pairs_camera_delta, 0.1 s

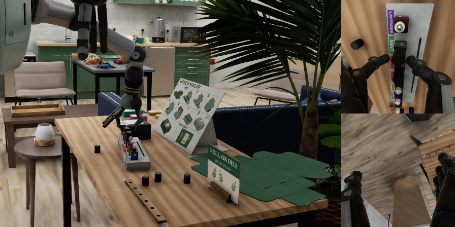R -165 -131 847, -4 97 22, -5 -22 97, 126, tips 0 -75 145, 23 74 147, 0 74 147, -23 74 147. L -182 60 1783, -14 97 21, 98 10 18, 28, tips 0 24 145, 23 -98 133, 0 -22 146, -23 -97 134. Base. Camera 566, 3 -97 -22

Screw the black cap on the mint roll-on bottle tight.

R: position x=+0 y=+0 z=+0 rotation rx=+0.1 ry=+0.0 rz=+0.0 thumb thumb_x=+0 thumb_y=+0 thumb_z=+0 index index_x=+0 index_y=+0 index_z=+0 middle middle_x=+0 middle_y=+0 middle_z=+0 ring ring_x=+0 ring_y=+0 ring_z=+0 | L: position x=-1 y=+0 z=+1 rotation rx=+1.0 ry=-27.8 rz=-6.3 grip=+1 thumb thumb_x=+0 thumb_y=+0 thumb_z=+0 index index_x=+0 index_y=-4 index_z=-4 middle middle_x=+0 middle_y=+0 middle_z=+0 ring ring_x=+0 ring_y=-4 ring_z=-4 | base forward=+0 left=+0 turn_left=+0.0
